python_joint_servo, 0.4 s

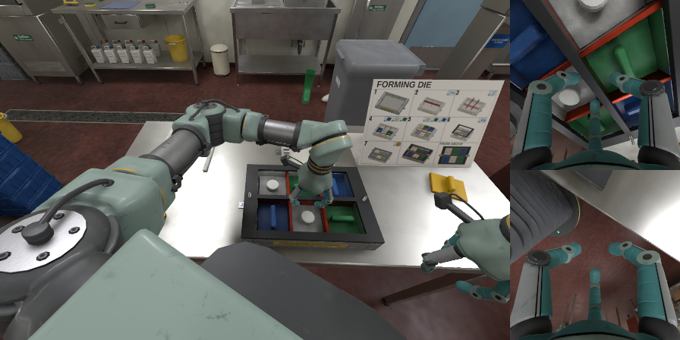R joints 114 49 -115 132 -109 89 -66, 373 -218 170, 0 0 -100, 47 -88 0, 48, tips 0 -32 146, 28 16 147, -28 16 147. L joints 73 25 -83 106 -146 117 68, 459 77 62, 2 2 -100, 88 46 3, 51, tips 0 33 147, 29 -17 147, -29 -17 147. Torso joints 439. Base. Head 31 50. Camera 93 38 591, 55 33 -77, 51 -86 0
right.servo_j([1.986, 0.855, -2.013, 2.296, -1.905, 1.553, -1.153])
right.gripper.move(0.048)
right.move_thumb(0.000, -0.032, 0.146)
right.move_index(0.028, 0.016, 0.147)
right.move_middle(-0.028, 0.016, 0.147)
left.servo_j([1.275, 0.429, -1.443, 1.848, -2.543, 2.039, 1.190])
left.gripper.move(0.051)
left.move_thumb(0.000, 0.033, 0.147)
left.move_index(0.029, -0.017, 0.147)
left.move_middle(-0.029, -0.017, 0.147)
torso.move(0.439)
base.move(0.000, 0.000, 0.000)
head.move(0.538, 0.868)

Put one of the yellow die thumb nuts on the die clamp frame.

right.move_index(0.027, 0.016, 0.146)
left.servo_j([1.318, 0.438, -1.413, 1.865, -2.491, 2.074, 1.177])
left.move_middle(-0.029, -0.016, 0.146)
head.move(0.536, 0.868)
